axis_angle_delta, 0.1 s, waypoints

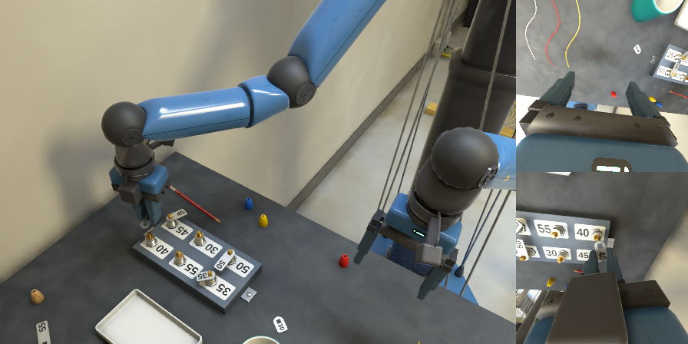R 510 -557 940, -3 -1 -100, 8 -100 1, 18. L 519 -92 1027, 13 -16 -98, -12 -98 15, 94. Camera 968 -121 1602, -67 -29 -68, -40 92 0

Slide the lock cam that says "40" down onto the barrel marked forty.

right position: 0.1 0.4 -0.5; rotation: 0.20 0.00 0.98 2.8; gripper: 0.0
left position: 0.0 0.0 0.0
